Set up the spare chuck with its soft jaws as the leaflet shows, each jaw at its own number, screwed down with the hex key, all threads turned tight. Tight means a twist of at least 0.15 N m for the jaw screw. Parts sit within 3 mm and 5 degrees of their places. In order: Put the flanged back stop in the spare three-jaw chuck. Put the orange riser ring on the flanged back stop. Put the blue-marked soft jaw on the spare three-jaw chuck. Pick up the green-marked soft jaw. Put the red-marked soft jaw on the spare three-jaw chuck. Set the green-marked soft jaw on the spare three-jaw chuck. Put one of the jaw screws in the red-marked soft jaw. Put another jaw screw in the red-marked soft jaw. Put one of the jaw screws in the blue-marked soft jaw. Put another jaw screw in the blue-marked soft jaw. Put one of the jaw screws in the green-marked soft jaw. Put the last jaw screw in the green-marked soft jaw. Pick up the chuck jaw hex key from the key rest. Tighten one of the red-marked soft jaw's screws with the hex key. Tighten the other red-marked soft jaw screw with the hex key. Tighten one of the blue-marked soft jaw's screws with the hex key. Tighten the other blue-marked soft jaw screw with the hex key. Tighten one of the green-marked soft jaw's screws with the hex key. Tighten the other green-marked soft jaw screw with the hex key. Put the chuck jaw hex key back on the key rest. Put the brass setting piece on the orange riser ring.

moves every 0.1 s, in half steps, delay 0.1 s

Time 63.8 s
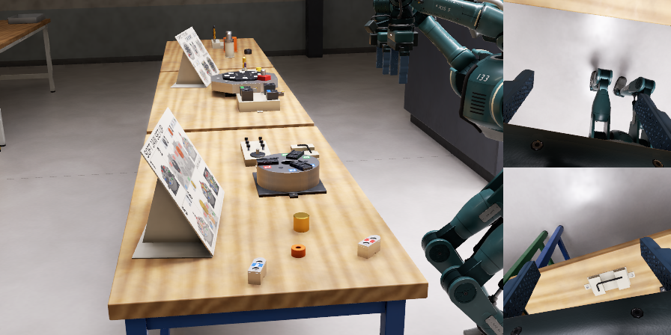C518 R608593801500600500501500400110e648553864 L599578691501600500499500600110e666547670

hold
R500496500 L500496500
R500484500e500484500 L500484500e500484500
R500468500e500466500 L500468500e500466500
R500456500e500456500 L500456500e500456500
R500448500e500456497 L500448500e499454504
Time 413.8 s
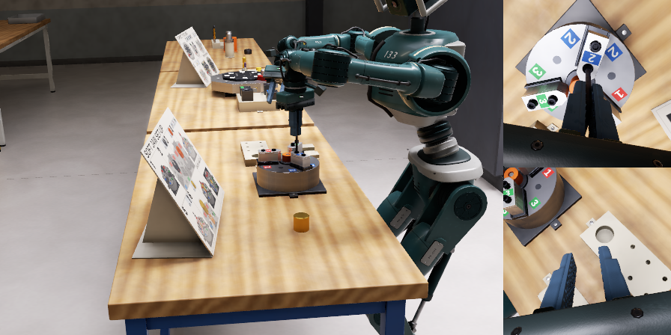C518 R516616789475577442409501541026e595577860 L530621714500600499422499438006e548559642

hold
hold
hold
L500494497500450500500
L500490497500400500500e504482501
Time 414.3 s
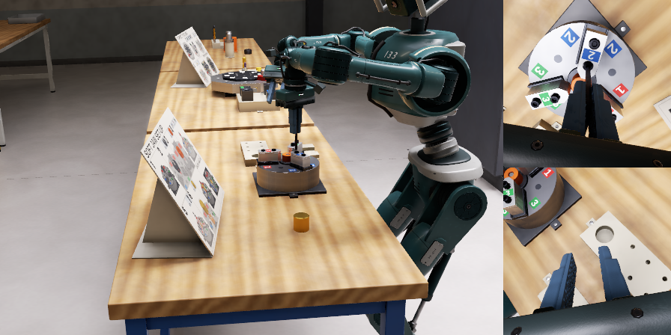C518 R516616789474577442409501541026e595577860 L530620713500600499431499427006e548559642

L498488496500384500500e507474501
L500488497499384499500e507474501
L500488497500384500500e507476501
L500488497500384500500e509472502
L501488496500384500500e510472501
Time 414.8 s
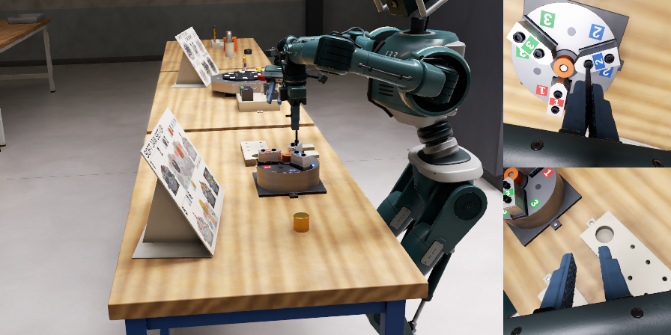C518 R516615789474577442409501541026e595577860 L530617712500600499534499406006e550552642

L501490496500382500500e510472501
L503494497500382500500e510474504
L504498498500384500500
L506500500500384500500e510474507
L504500498500382500500
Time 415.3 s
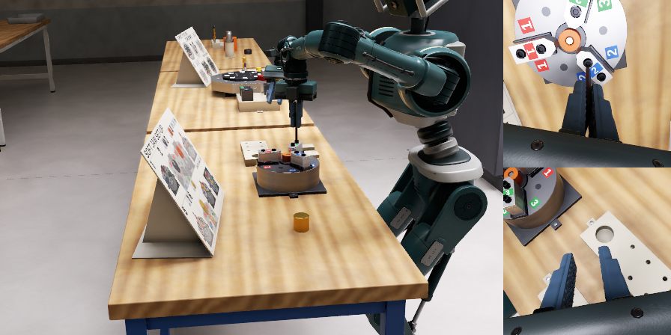C518 R516615789475577442409501541026e595577860 L531616712500600499600500499006e553545643

L504500498500382500500e512470511
L504500501501384499500
L503500503500384500500e513468515
L503500503500382500500
L503498503500382500500e515464522
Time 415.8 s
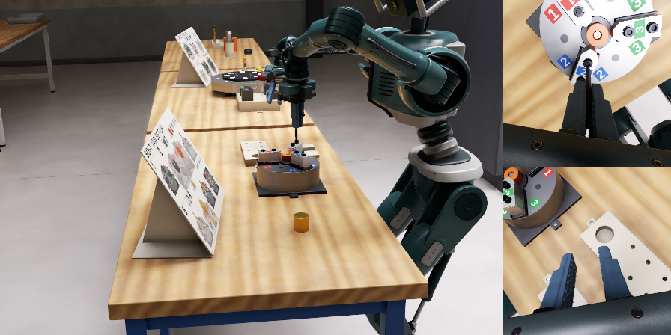C518 R516615789475577442409501541026e595577860 L532616712501600499545501589006e556536647

L502500504500384500500
L502500504500384500500e517466526
L500500503500384500500
L499500504500384500500e520464532
L497500503500384500500
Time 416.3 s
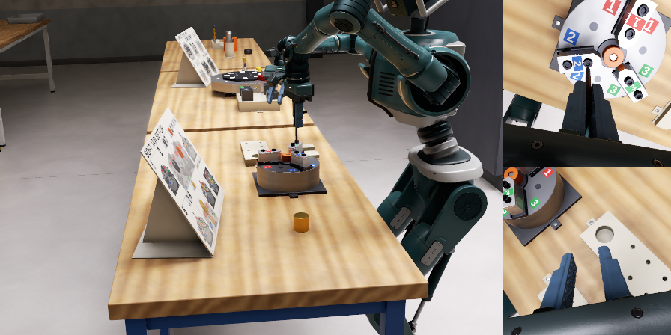C518 R516615789475577442409501541026e595577860 L532616713501600499449501586006e561527654

L496498502499384501500e508488512
L497500503500392500500e499502501
L497500500500432500500
L500500500500476500500
hold
